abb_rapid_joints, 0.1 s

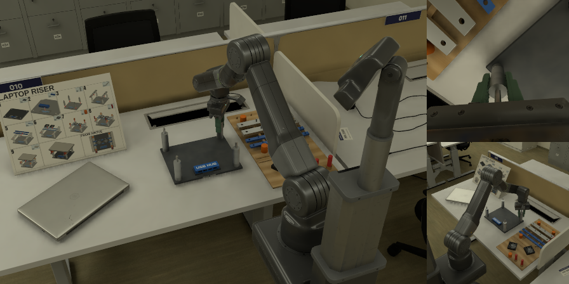R joints -12 55 67 0 58 -41, 662 57 66, 0 0 -100, -79 61 0, 25. Torso joints 454. Base. Camera -843 581 1213, 75 -25 -61, -33 -94 -2
MoveAbsJ [-11.5,54.7,67.4,0.0,58.0,-41.1], vmax, fine, tool0;
g_MoveTo 25.1;
Set_torso [454.0];
Set_base [0.0,0.0,0.0];

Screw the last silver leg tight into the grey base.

MoveAbsJ [-11.6,54.9,67.3,0.1,57.9,-12.5], vmax, fine, tool0;
g_MoveTo 16.3;
Set_base [-0.1,0.1,0.0];
